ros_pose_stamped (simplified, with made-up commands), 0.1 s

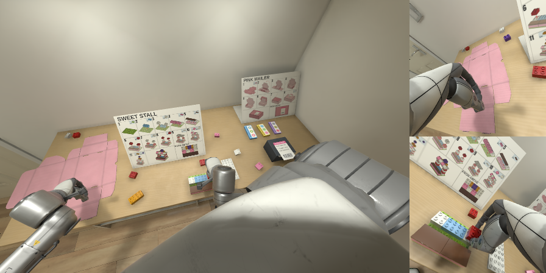R 338 -215 64, 0 0 -100, 94 -35 0, 15, tips 15 28 134, 17 70 135, 7 49 67, -11 47 60. L 539 303 102, -1 0 -100, -99 -13 1, 0, tips 18 -43 122, 20 -56 123, 7 -47 73, -11 -45 65. Base. Head -33 52. Camera 116 -40 735, 51 -33 -79, -54 -84 0
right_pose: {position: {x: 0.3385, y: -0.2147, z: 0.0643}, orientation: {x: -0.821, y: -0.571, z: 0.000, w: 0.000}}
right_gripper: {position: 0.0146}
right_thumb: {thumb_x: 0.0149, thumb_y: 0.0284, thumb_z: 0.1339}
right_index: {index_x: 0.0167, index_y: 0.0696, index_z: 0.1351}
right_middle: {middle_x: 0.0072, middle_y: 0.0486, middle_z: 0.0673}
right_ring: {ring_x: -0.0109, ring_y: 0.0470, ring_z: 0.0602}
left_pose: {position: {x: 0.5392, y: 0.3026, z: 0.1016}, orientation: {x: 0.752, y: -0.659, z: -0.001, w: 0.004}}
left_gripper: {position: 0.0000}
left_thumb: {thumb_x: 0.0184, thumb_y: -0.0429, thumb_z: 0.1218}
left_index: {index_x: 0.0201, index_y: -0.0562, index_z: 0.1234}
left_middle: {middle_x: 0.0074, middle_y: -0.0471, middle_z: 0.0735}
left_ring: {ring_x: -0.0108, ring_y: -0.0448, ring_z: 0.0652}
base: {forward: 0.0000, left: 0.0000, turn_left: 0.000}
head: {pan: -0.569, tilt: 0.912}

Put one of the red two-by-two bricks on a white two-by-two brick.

right_pose: {position: {x: 0.3384, y: -0.2158, z: 0.0638}, orientation: {x: -0.824, y: -0.567, z: -0.003, w: 0.002}}
right_gripper: {position: 0.0006}
right_thumb: {thumb_x: 0.0169, thumb_y: 0.0583, thumb_z: 0.1239}
right_index: {index_x: 0.0212, index_y: 0.0414, index_z: 0.1240}
right_middle: {middle_x: 0.0072, middle_y: 0.0487, middle_z: 0.0673}
right_ring: {ring_x: -0.0109, ring_y: 0.0471, ring_z: 0.0602}
left_pose: {position: {x: 0.5392, y: 0.3025, z: 0.1016}, orientation: {x: 0.752, y: -0.659, z: -0.001, w: 0.004}}
left_thumb: {thumb_x: 0.0185, thumb_y: -0.0444, thumb_z: 0.1211}
left_index: {index_x: 0.0203, index_y: -0.0542, index_z: 0.1224}
left_middle: {middle_x: 0.0073, middle_y: -0.0472, middle_z: 0.0728}
left_ring: {ring_x: -0.0108, ring_y: -0.0446, ring_z: 0.0646}
head: {pan: -0.566, tilt: 0.912}
